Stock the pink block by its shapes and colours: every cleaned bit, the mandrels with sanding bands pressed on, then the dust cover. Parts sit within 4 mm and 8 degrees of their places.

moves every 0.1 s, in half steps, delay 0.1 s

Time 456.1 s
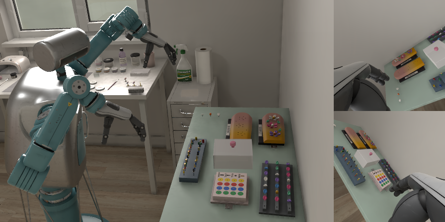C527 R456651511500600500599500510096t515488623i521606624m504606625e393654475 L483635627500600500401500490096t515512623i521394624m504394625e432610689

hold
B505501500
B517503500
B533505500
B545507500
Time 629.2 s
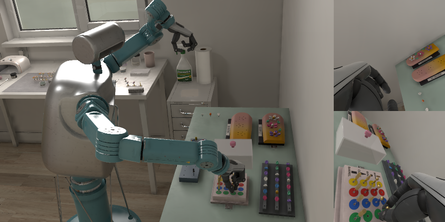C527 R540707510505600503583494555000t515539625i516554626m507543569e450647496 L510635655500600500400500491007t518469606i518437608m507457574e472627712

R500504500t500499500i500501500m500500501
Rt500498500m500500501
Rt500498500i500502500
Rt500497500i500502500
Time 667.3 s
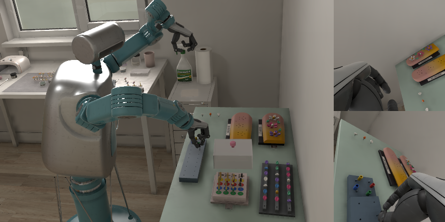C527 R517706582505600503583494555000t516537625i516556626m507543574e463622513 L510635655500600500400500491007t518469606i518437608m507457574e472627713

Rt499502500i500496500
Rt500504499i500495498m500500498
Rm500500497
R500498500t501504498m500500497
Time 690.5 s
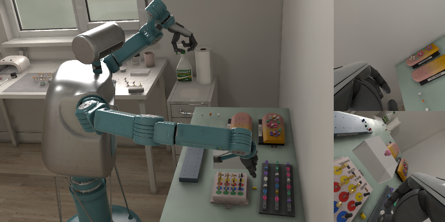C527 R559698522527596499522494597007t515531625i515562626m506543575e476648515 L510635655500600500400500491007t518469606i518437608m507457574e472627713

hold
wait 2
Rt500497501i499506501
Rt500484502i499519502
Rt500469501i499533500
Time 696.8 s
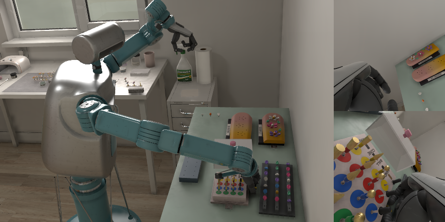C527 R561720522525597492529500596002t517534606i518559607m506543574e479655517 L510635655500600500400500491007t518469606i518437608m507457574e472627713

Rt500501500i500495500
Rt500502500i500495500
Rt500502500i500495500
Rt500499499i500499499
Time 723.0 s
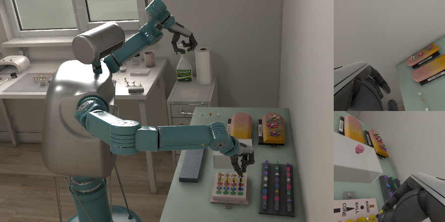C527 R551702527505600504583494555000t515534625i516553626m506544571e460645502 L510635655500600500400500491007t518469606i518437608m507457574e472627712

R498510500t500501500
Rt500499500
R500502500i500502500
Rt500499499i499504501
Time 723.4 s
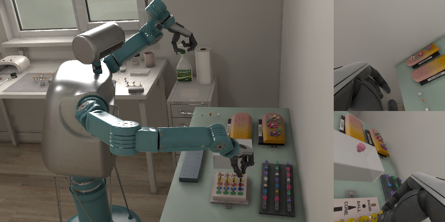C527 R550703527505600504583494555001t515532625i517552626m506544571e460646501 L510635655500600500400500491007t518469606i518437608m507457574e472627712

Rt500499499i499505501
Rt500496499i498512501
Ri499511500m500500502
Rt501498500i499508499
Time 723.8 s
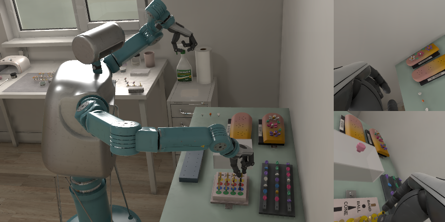C527 R550703528505600504583494555005t515529624i516556627m506544571e460646502 L510635655500600500400500491007t518469606i518437608m507457574e472627712

Rt501502500i500503498m500500502
Rt501504500i500501499
R500494500t500504500m500500501
R500482500
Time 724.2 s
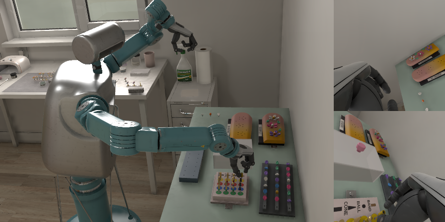C527 R550703528505600504583494555007t515531624i516561625m506544574e460646502 L510635655500600500400500491007t518469606i518437608m507457574e472627712

R491470513
R481464532
R468472558
R458488579
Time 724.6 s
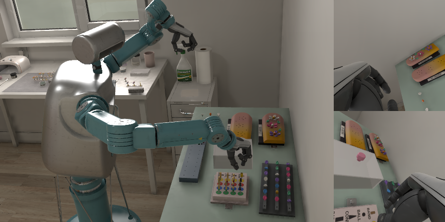C527 R548697532505600504583494555005t515532624i516561625m506544574e458643501 L510635655500600500400500491007t518469606i518437608m507457574e472627712

R451498590
R449500590
R447500592
R449500592e503484506
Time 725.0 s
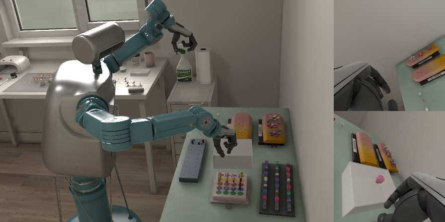C527 R537696551505600503583494555005t515532624i516561625m506544574e454640500 L510635655500600500400500491007t518469606i518437608m507457574e472627712

R449500592e511484511
R449500592
R449500592
R449500592
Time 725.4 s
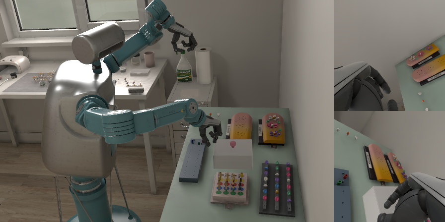C527 R525696573505600503583494555005t515532624i516561625m506544574e457634504 L510635655500600500400500491007t518469606i518437608m507457574e472627713

R449502590
R449502590
R453504586e543478548
R458508577e543484548
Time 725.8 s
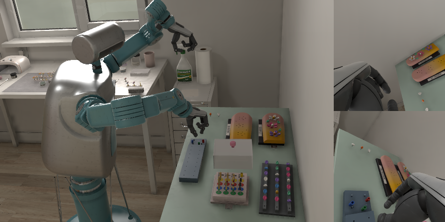C527 R516696590505600503583494555005t515532624i516561625m506544574e463628510 L510635655500600500400500491007t518469606i518437608m507457574e472627713

R472518553e536496538
R485524528
R495522509
R498512502
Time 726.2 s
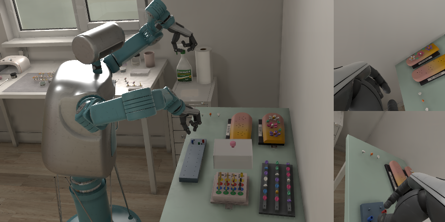C527 R510700600505600503583494555005t515532624i516561625m506544574e471627518 L510635655500600500400500491007t518469606i518437608m507457574e472627712

R500506500
R500502500
hold
hold
R500508500
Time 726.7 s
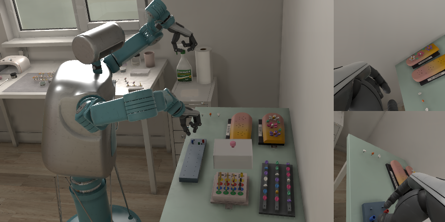C527 R510701600505600503583494555005t515532624i516561625m506544574e472628518 L510635655500600500400500491007t518469606i518437608m507457574e472627712

R500520500
R500534500
R500544500
R502538500
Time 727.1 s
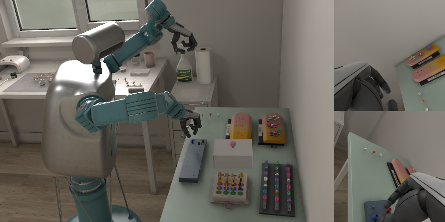C527 R510705600505600504583494555005t515532624i516561625m506544574e473630519 L510635655500600500400500491007t518469606i518437608m507457574e472627712

R502526500t500502500i500498500
R500514500t500504500i500496500
R500508500t500504500i501495500
Rt500504500i501495500
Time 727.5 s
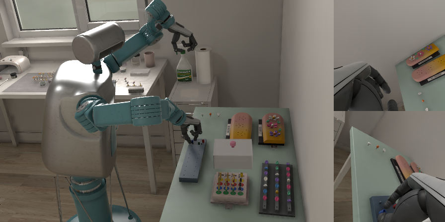C527 R511711600505600503583494555003t515534624i516560625m506544574e476634519 L510635655500600500400500491007t518469606i518437608m507457574e472627712

Rt500504500i501495500
Rt500501500i500499500
Rt500501499i500498499m500500499
Rm500500498
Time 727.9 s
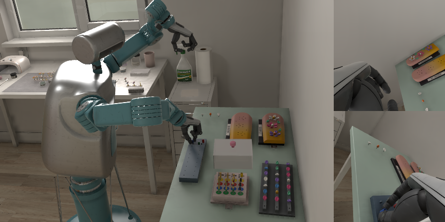C527 R511712600505600504583494555000t515536625i516556626m506544574e476634519 L510635655500600500400500491007t518469606i518437608m507457574e472627712

R500494500t500504499i500496499
R500486500m500500498
R500466500
R500446498
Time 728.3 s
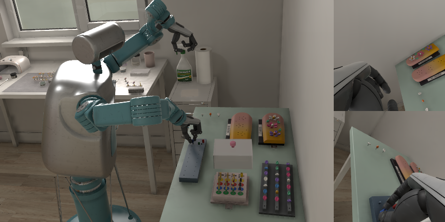C527 R511710600505600504583494555000t515536624i516556626m506544572e475632519 L510635655500600500400500491007t518469606i518437608m507457574e472627713

R508432481
R516434460e450474465
R527458435e446502449
R537486416e450526445
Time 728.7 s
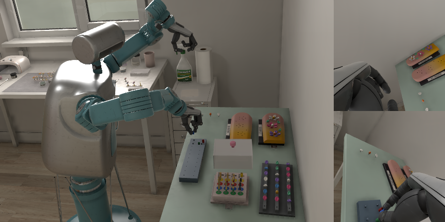C527 R513696594505600504583494555000t515537624i516556626m506544571e465627512 L510635655500600500400500491007t518469606i518437608m507457574e472627713

R540500407
R540500405
R540500405
R540500405
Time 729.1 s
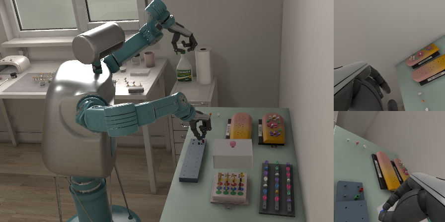C527 R521696575505600504583494555000t515537624i516556626m506544571e455634502 L510635655500600500400500491007t518469606i518437608m507457574e472627713

R540500405
R540500405
R542500405
R542500405
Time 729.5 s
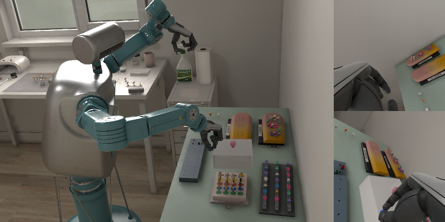C527 R529696557505600504583494555000t515537624i516556626m506544571e450639498 L510635655500600500400500491007t518469606i518437608m507457574e472627713

R540500407
R538502407
R540500405
R540500407
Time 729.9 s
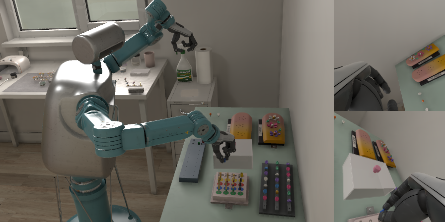C527 R538696537505600504583494555000t515537624i516556626m506544571e449643497 L510635655500600500400500491007t518469606i518437608m507457574e472627713

R539500411
R536502420
R526506441
R516512462
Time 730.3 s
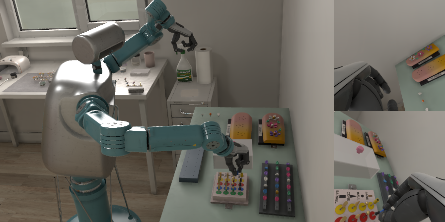C527 R546696518505600504583494555000t515537624i516556626m506544571e454643499 L510635655500600500400500491007t518469606i518437608m507457574e472627713

R508510481
R503508494
hold
hold
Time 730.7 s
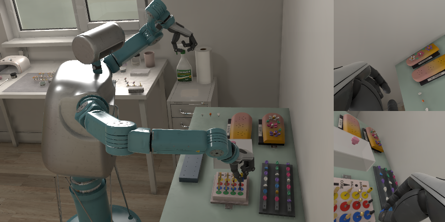C527 R548698512505600504583494555000t515537624i516556626m506544571e457644500 L510635655500600500400500491007t518469606i518437608m507457574e472627712

hold
R498502502
R494504505
R493504507
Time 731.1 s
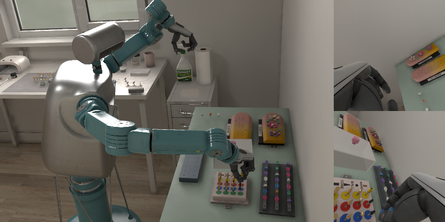C527 R548698513505600504583494555000t515537624i516556626m506544571e457644500 L510635655500600500400500491007t518469606i518437608m507457574e472627712

R493504507
R493504507
R495506507
R497508506
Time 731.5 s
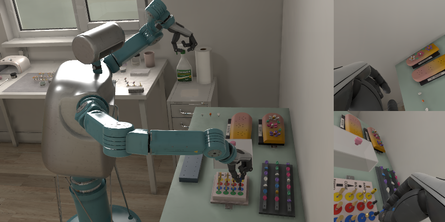C527 R546699514505600504583494555000t515537624i516556626m506544571e455645499 L510635655500600500400500491007t518469606i518437608m507457574e472627712

R500508504
R502506502
R504504502
R502506500
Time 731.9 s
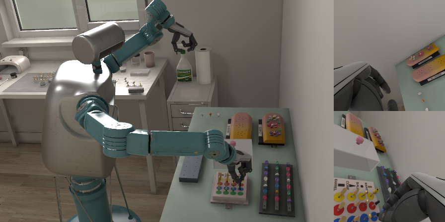C527 R546701515505600504583494555000t515537624i516556626m506544571e455645499 L510635655500600500400500491007t518469606i518437608m507457574e472627712

R500506500
R500504500
R500502500
hold
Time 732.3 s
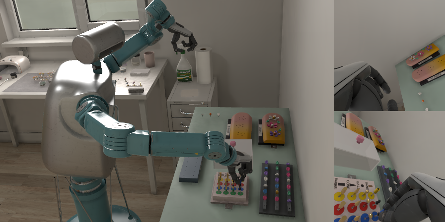C527 R547702515505600504583494555000t515537624i516556626m506544571e455645499 L510635655500600500400500491007t518469606i518437608m507457574e472627712

hold
R500504500
R500508500t501502499i501498499
R500510500t500501500i500499500
Rt500499500i500501500
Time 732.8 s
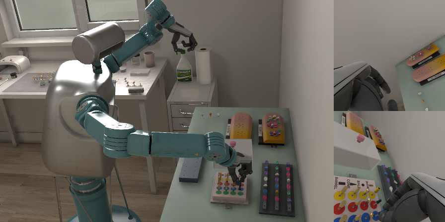C527 R547703515505600504583494555000t515536624i516556626m506544571e455646499 L510635655500600500400500491007t518469606i518437608m507457574e472627712

Rt500499500i500501500
Rt500498500i500502500
Rt500497500i500503500
Rt500496500i499504500
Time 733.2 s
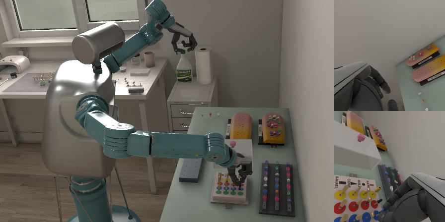C527 R546703515505600504583494555001t515535625i516558626m506544571e455646499 L510635655500600500400500491007t518469606i518437608m507457574e472627712

Rt500498500m500500501
Rm500500502
R500490500
R500478504m500500502
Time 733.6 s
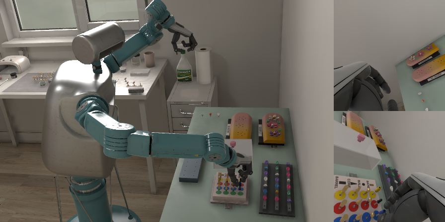C527 R546703515505600504583494555005t515532625i515561626m506544573e455646499 L510635655500600500400500491007t518469606i518437608m507457574e472627712

R495466525500502500500
R487464548500504500500
R478478575500510500500e477492490
R472492596500518500500
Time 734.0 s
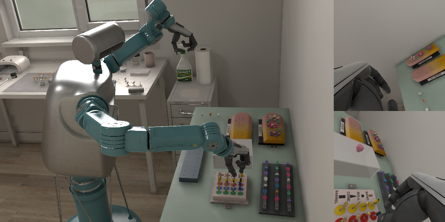C527 R544696525505600503585494552005t515532625i515561626m506544574e452643498 L510635655500600500400500491007t518469606i518437608m507457574e472627712

R471500606500522500500
R469498608500522500500
R469500608502522502500
R469500608502522502500e525460526
